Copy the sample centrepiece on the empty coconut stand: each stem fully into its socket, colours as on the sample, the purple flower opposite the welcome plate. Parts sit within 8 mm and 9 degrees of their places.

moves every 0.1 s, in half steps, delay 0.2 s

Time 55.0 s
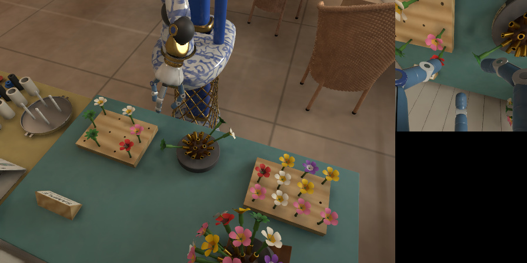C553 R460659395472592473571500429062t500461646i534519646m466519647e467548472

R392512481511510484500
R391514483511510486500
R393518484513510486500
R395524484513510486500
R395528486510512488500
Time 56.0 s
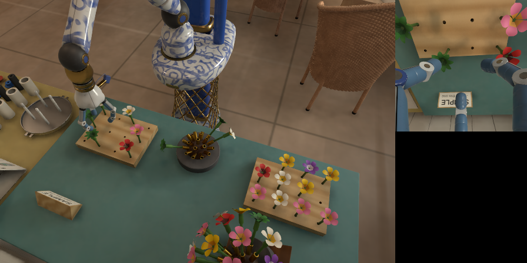C553 R404672387497600497556499417062t500461646i534519646m466519647e427569454

R482536499
R494518499
R500506500
hold
hold
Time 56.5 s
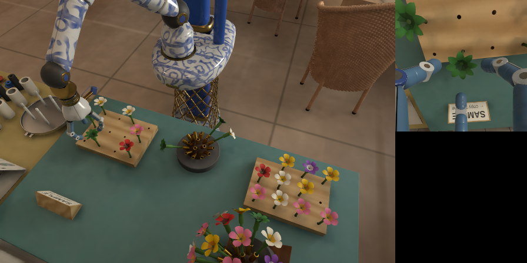C553 R396682386500600500554500416062t500461646i534519646m466519647e422576451

hold
hold
R500514502
R501528504
R501536504
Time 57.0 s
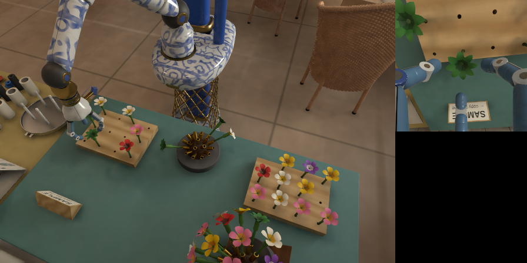C553 R396683387500600500554500416062t500461646i534519646m466519647e422576451

R500538502500502500500t500502500i498499500m502499500
R500538500t500508500i493496500m507496500
R498532500t500511500i490494500m510494500
R500524500t500511500i490494500m510494500
R500516500t500511500i490494500m511494500
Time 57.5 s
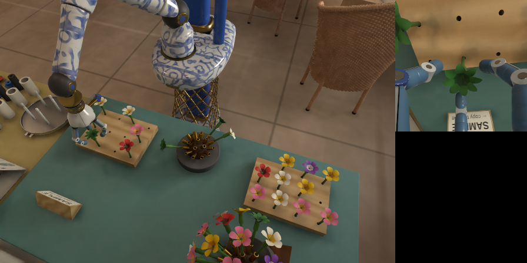C553 R396693387500600500553500415049t500468646i528516646m471516647e420581448

R500510500t500511500i490494500m511494500
R500506500t500512500i490494500m511494500
Rt500504500i497498499m503498499
Rt500504498i494497497m506496497
Rt500502500i498499500m502499500
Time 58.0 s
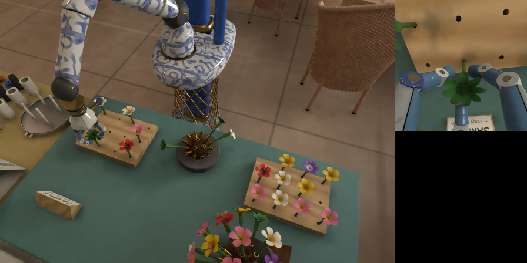C553 R396696387500600500553500415017t500484647i515508647m486508647e419582447

Rt500504501i497499501m503498501
Rt500498501i502501501m499501501
Rt500501498i496498497m504498497
Rt500505496i491495494m509495494
Rt500508496i489494494m511494494
hold
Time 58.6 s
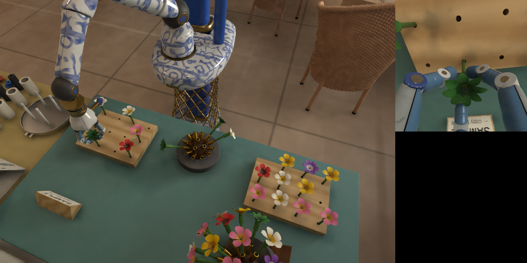C553 R396696387500600500553500415014t500485646i513507645m488507646e419582447

Rt500504498
Rm510495495
Rt500503499
Ri490496495m510496495
R500498502
R500488502
R500474502
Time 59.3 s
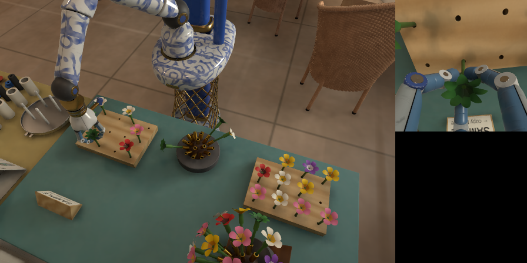C553 R396696387500600500553500415010t500488644i512506645m489506645e419582447

R500448502
R499424504500500500500
R497412518497502495500t500502499i490497495
R494410533492506490500m511498495e504454564
R489412547488508488500
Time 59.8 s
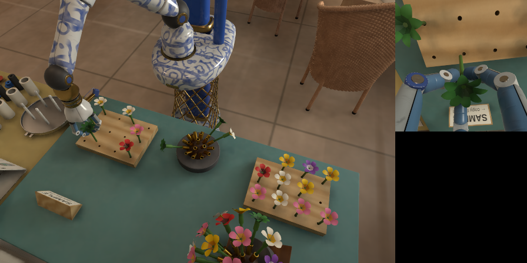C553 R395680388501600499552498415009t500489644i512506644m489505645e423574453

R487416557487510485500i489498496
R488426565485510481500
R487434571484512479500i489499495
R486442575482512476500
R485452577483512474500
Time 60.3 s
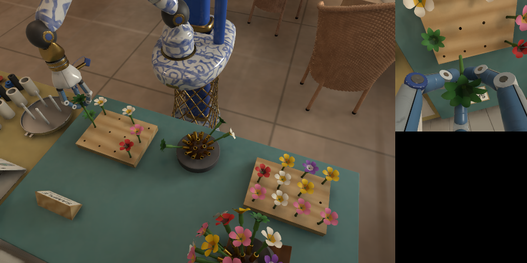C553 R393659403513598485543480412009t500489644i512506645m489505645e426562474

R487466577483514474500
R487478577483514472500
R490494575481512470500m512498494
R492510574481512470500i489498495
R497530569483514470500t500501500e470526561
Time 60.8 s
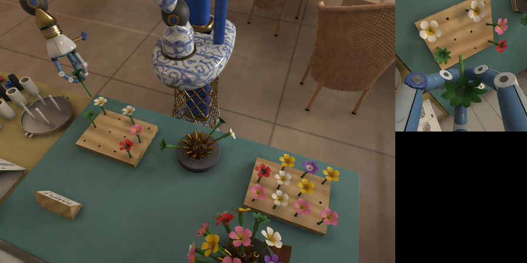C553 R390650423532588466524457413009t500489644i512506644m489505645e426560492

R505548558485512473500i488499495
R515564538488508477500
R522572514491506482500
R521558498494504489500
R516536493
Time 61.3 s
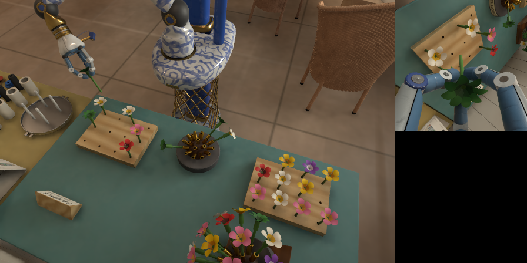C553 R393663435546574451505443418009t500489644i512506644m489505644e417568505

R509516494m512499494
hold
hold
hold
B500502500
B501508500
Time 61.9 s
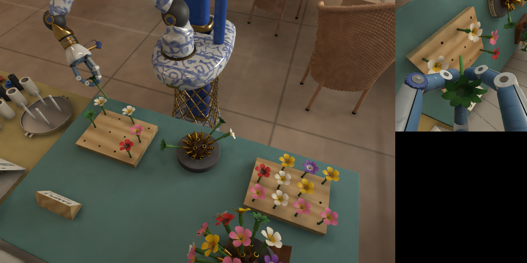C553 R395668434547573450503442419009t500489644i512506644m489506644e415571505

Rt500500499 B502518500
B503528499
B504536499
Rt500500501m513499494 B504543500
B505549500
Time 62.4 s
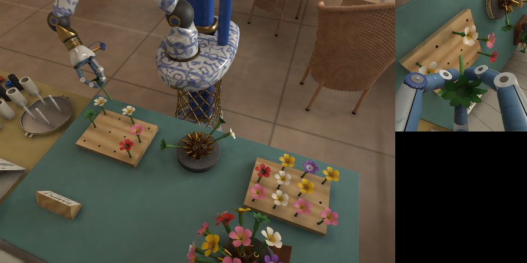C553 R403668430547573450503442419009t500488644i512506644m489506644e425571500

B506554499
Rm512499495 B506558499
Rt500501499 B506559500
B506559500
Ri487499494m513498494 B506557499
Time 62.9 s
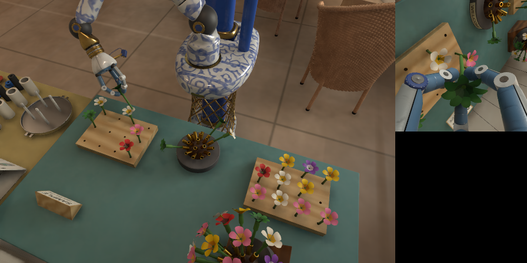C553 R429668417547573450503442419009t500488645i512506644m489506644e451571487

B505553499
Rm513499494 B505547500
B504541500
B503533499
Ri488499494 B502524499
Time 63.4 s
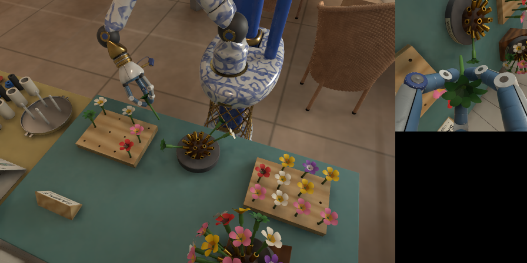C553 R454668405547573450503442419009t500488644i512506644m489506644e475570475

B502514500
Ri488499495
hold
hold
Rt500499500i487499494
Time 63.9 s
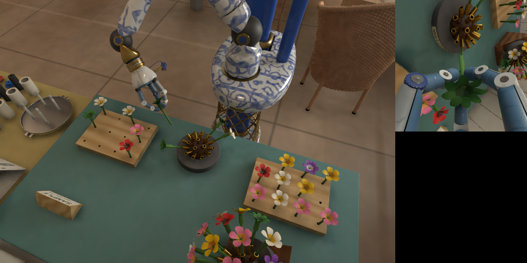C553 R462668401547573450503442418009t500488644i512506644m489506644e481570472

hold
hold
R501504506498500498500t500505498i492495496m509495496
R499510514497502493500
R501522529494504487500i491496496
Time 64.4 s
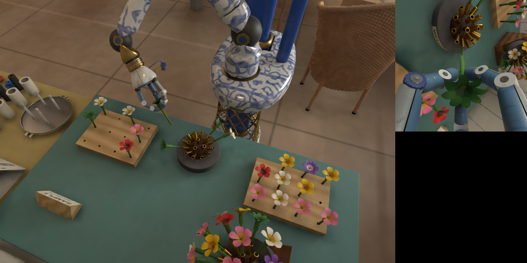C553 R462668401547573450503442419010t500487644i512507644m489506644e481571473

R503532537491506482500t500503499
R509544540490508480500m509497495
R513552537490508478500m510498495
R523556519492506480500i490498495
R530556502493504484500
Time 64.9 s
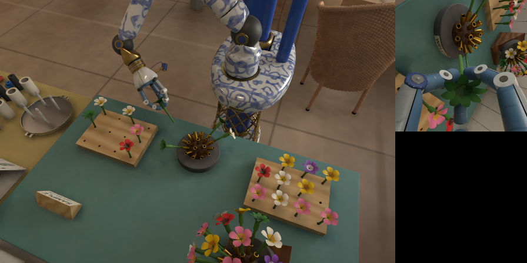C553 R463676409554561442489437423008t500489644i512505644m489505645e474582482

R528540491496502491500
R518522489
R510510492
hold
Rm510498495
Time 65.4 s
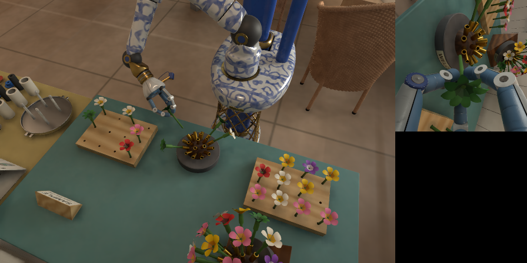C553 R469687409558553438481435427008t500489644i512505644m489505645e470590484

Ri490499495
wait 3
R502500498i489498496
Rm511498495
hold
Rt500502499
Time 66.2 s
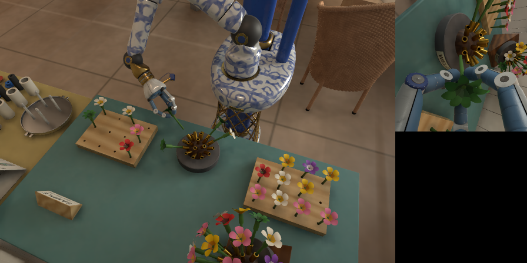C553 R470687408558553438481435426008t500489644i512506644m489505644e470590484

Ri489498495
R502500498498502500500
R507500497496502497500
R509500496494504497500
R509500494493504497500
R510500492494504499500
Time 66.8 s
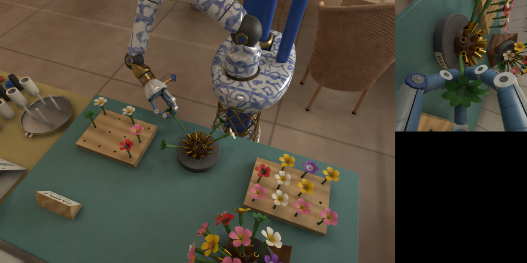C553 R471687408558551436479433428008t500489644i512506645m489505644e470591485

R510504490
R508508489i488498495m511499495
R507510487t500501499
R507508487
R505508487
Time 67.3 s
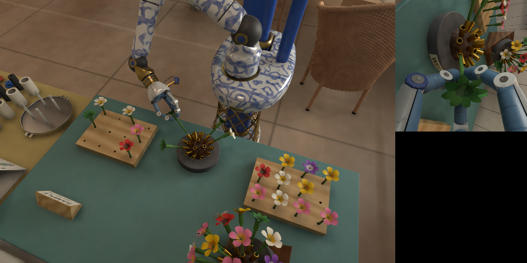C553 R473688405557549434478432430008t500489644i512506645m489506645e469593486

R509510487
R515512487i488499495m512498495
R517512487
R515512487
R510508490
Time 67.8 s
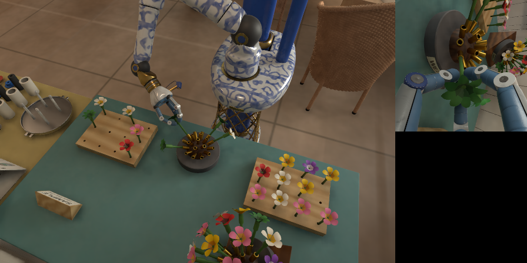C553 R477691401557549434478432430009t500489644i512506645m489506645e467595485

Rt500501500
Rm512499494
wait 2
R498506502i494499498m506499498
R495510503t500499500i500500501m500500501
Ri501500500m499500500
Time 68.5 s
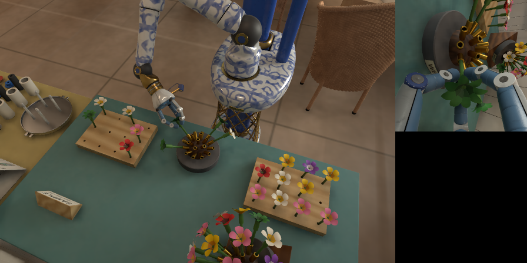C553 R478692400557549434478432430009t500489644i512506645m489506644e466596484

Rt500498500i501501500m499501500
R500500500t500498500i501501499m498501499
Rt500497500i501502499m498502500
Rt500490501i508506500m492505501
Rt500484502i514509501m487508502
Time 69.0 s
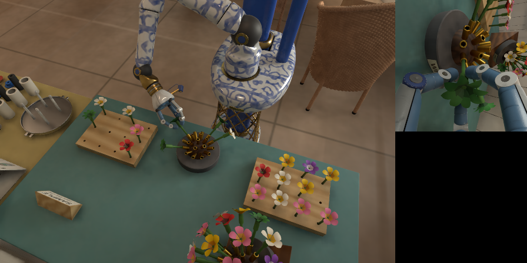C553 R477693400557549434478432430014t500486644i515507645m487507645e466597484

Rt500481502i516510502m484510502
Rt500486501m488508501
Rm492505500
Rt500497500
hold
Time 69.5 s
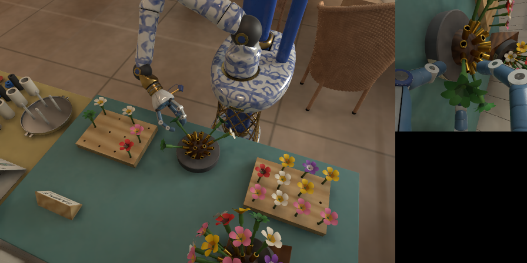C553 R477693400557549434478432430054t500465646i531518647m471517647e466597484

Rt500499500
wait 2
R490492512t500498500i502501500m498501500
R479480526
R465462542
R460446549502498502500
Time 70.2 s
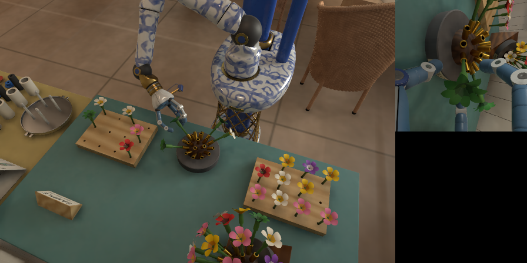C553 R476692402557549434478432430060t500462646i533519647m467519647e467595485

R478424530504496509500
R508410500505494517500
R536412472508492522500
R551422455508490522500
R561434445508488522500
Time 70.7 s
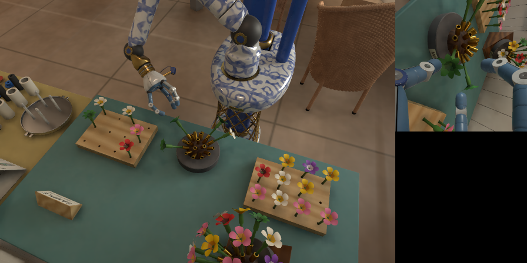C553 R471674408553556437486433428062t500461646i534520647m466520647e481575484

R567442439510488524500
R570452434510490524500
R572460430510488522500
R574468431510488520500
R575474429510488520500
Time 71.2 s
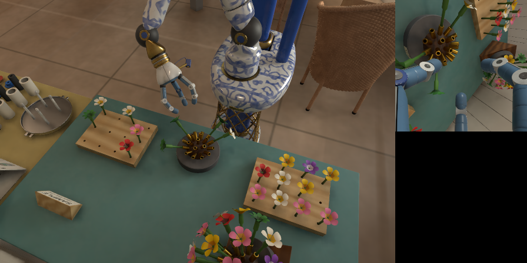C553 R488659393544574449508440421062t500461646i534520647m466520647e502555468

R577480429510488522500
R575484427510488520500
R577490427510486520500
R575496427510486520500
R575502427511488518500
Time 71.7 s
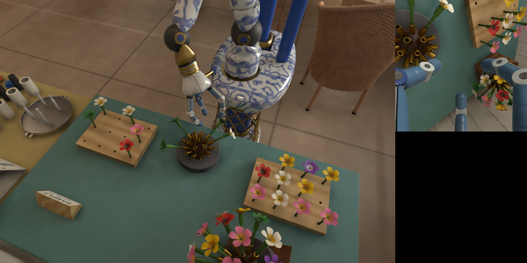C553 R508654374533587462529453417062t500461646i534520647m466520647e519549453

R575508425511488518500
R575514425511486518500
R577518427511486518500
R575524427511488516500
R575530429513488517500
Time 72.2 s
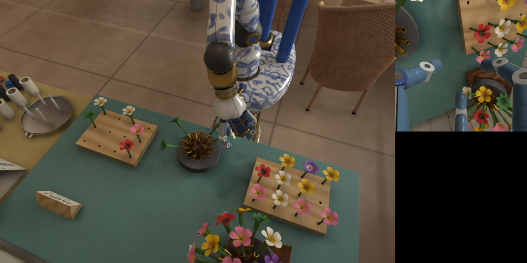C553 R528656355521595477547469417062t500461646i534520647m466520647e516552435

R572536430513488517500
R570542432511488516500
R567548435512488514500
R565554437512488512500
R558560442510490512500
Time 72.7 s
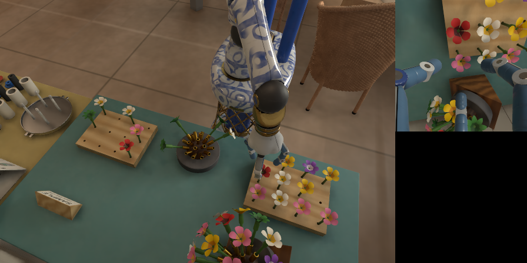C553 R547666336509599491560487421062t500461646i534520647m466520647e521565407

R550562452508492510500
R532552469505494507500
R515536485
R503518496500498500500
hold
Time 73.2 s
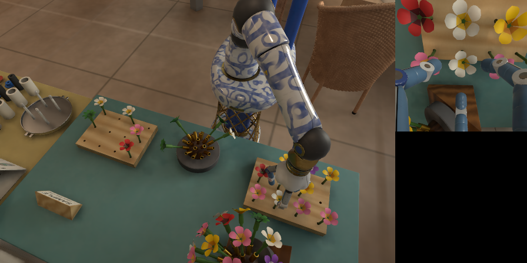C553 R560681324500600500567500426062t500461646i534520647m466520647e530581390

R498500500500500500500
hold
R500500500
R500502502
R499512504
R497526504
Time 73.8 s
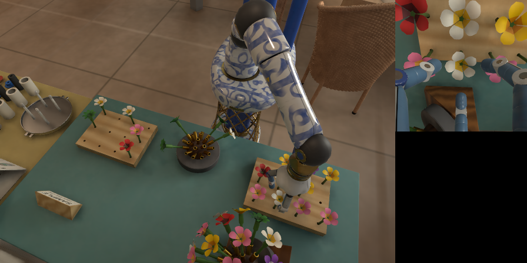C553 R560682324500600500567500426062t500461646i534520647m466520647e530581390

R498536502
R500540502t500502500i498498500m502499500
R500538500t500508500i493496500m507496500
R500532502t500512500i490494500m510494500
R500522500t500512500i489494500m510494500
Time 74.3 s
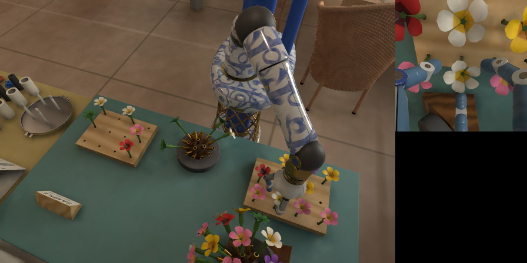C553 R559691325500600500567500426057t500464646i532518647m468518647e530585387

R500516500t500512500i489494500m511494500
R500512500t500512500i489494500m511494500
Rt500512500i489494500m511494500
R500502500t500501500i497498499m502499499
Rt500505498i493496497m507496497
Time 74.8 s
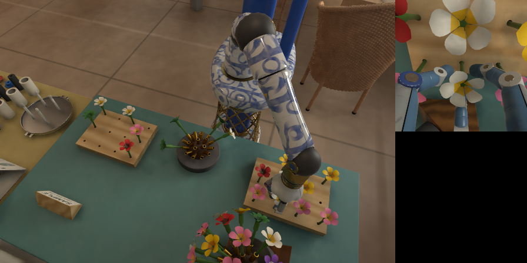C553 R559696325500600500567500426020t500483647i516509647m484510647e530587386

Rt500504500i496498500m504497500
Rt500504501m503498501
Rt500499500i499500500m501500500
Rt500502498i494496496m506497496
Rt500506496i490494493m510495493
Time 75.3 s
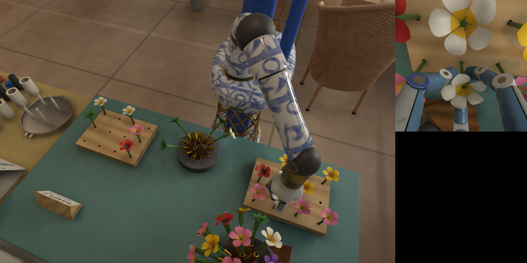C553 R559696325500600500567500426013t500487647i512507647m487507647e530587386

Rt500508496i489494493m511494493
Rt500506497m510496495
Rt500504498i490496495
hold
hold
R500486502
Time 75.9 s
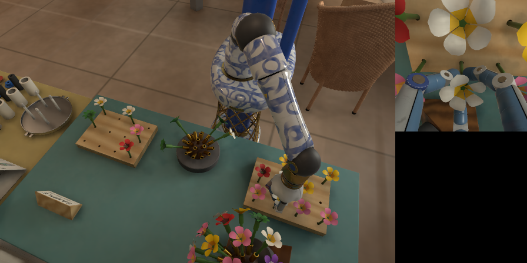C553 R560696324500600500567500426008t500489644i511505645m488505645e530587386

R500468502m510497495
R500442502i490497495
R498418502502500500500
R493400505506500503500i489497495
R488396508509498508500
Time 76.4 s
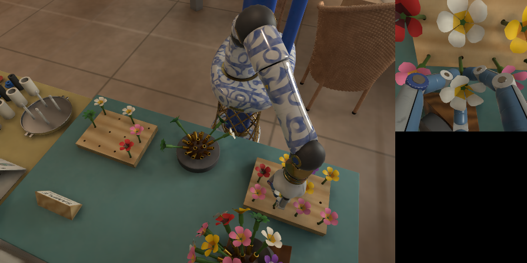C553 R559684325500600500567500426008t500489644i511505645m488505645e530581390

R479406514515496515500e508484512
R470424521525494521500
R463454523530494524500m511498495
R461480525532494526500
R458502527532492526500
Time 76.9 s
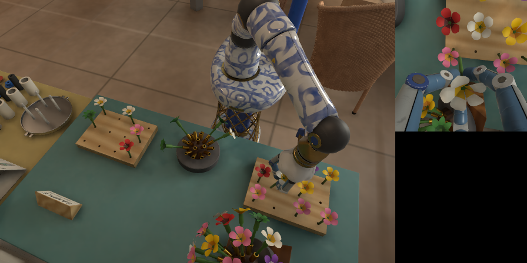C553 R552662329486598515569521430008t500489644i511505645m488506645e532578393

R456514526532492526500i489498494
R456526528532494526500
R454534530532494526500
R451542531532494524500
R451548533532494524500
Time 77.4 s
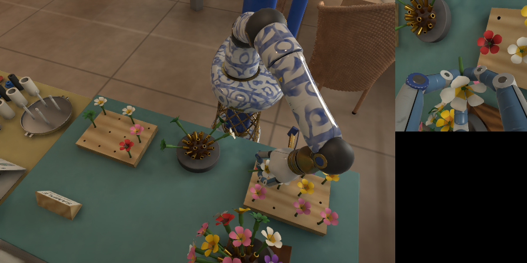C553 R540666337463584540564554445008t500490644i511506645m488506645e537587386

R451554535532494524500t500503499i488497495
R448556537530494524500
R448560539526496521500
R450558539523498517500i488497494
R461544533516498511500
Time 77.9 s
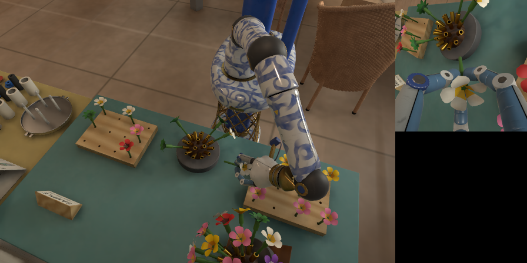C553 R525680348446561558552579467008t500490645i511506645m488506645e538601379

R473528523507498505500
R487512514m511498495
hold
R500500500t500502499
Ri487498494
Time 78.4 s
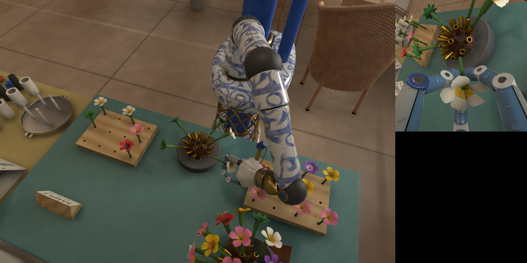C553 R519686353442553562548584474008t500490645i511506645m488506645e537604378

hold
R499498506498500498500m512498494
R499498514497502495500
R499498516497504493500
R497500514495502493500
R493504513
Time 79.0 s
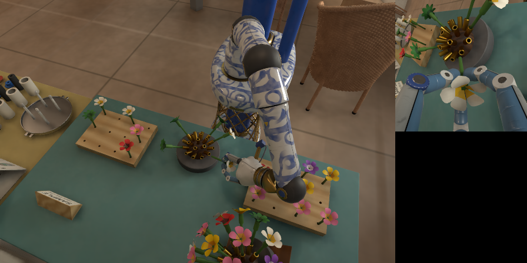C553 R519686355444555562550582472008t500490645i511506645m488506645e535601379

R490506510
R489508506
R489510506
R491512506
R488510508
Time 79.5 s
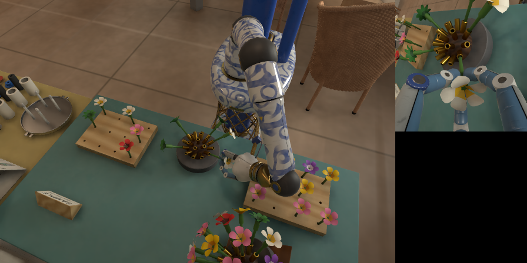C553 R517688358445558561552580470008t500490645i511506645m488506645e533599380

R488510512
R486512518t500501499e483496503
R485512515
R487510514
R493506507i487498493
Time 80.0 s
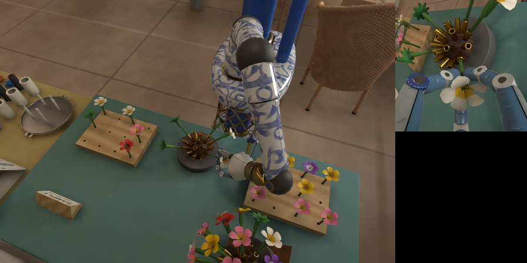C553 R514691361445558561552580470008t500490644i511506645m488506645e530599380

hold
Ri488499494m511499495
hold
Ri491499496m508499496
R502508498t500501500i497499499m503499499
R507514495t500499500i501500500m499500500
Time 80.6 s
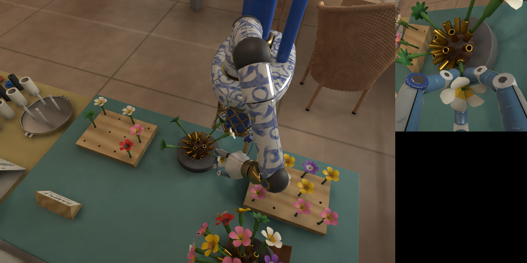C553 R513692362446558561552580470008t500490644i511506645m488506645e529599380

Rt500498500i501501500m499501500
R502504498t500498500i501502500m499502500
Rt500499499i502502500m498502500
R500502500t500495500i505503501m495503501
Rt500486501i511506501m489507501
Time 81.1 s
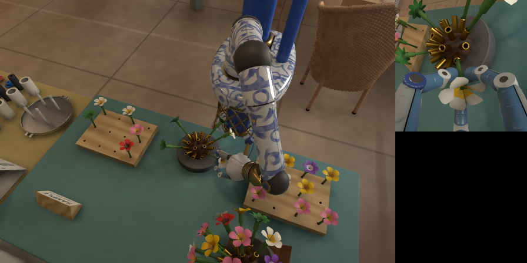C553 R514694361446558561552580470013t500486645i512507645m487507645e530601379

Rt500478501i515509501m485509501
Ri515509501m486509501
Rt500490501
Rt500498501
hold
